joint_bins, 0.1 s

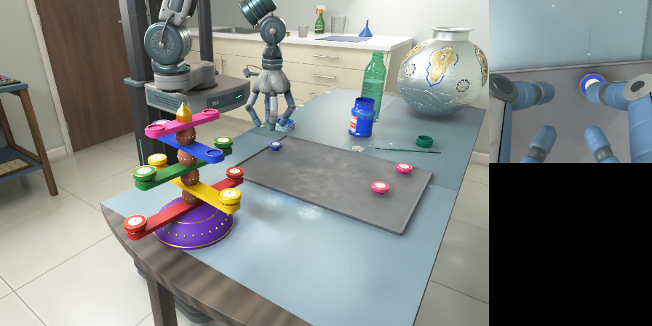R joints 63 -98 15 130 0 36 -11, 379 22 113, 0 -1 -100, 69 72 -1, 53, tips 0 -36 157, 35 0 157, 0 36 158, -36 0 158. Torso joints 580. Base. Camera 986 -748 458, -61 66 -45, 73 68 -1

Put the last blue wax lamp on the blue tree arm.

124 127 136 127 128 121 132 83 128 128 128 128 128 128 128 128 128 128 128 128 128 128 128 128
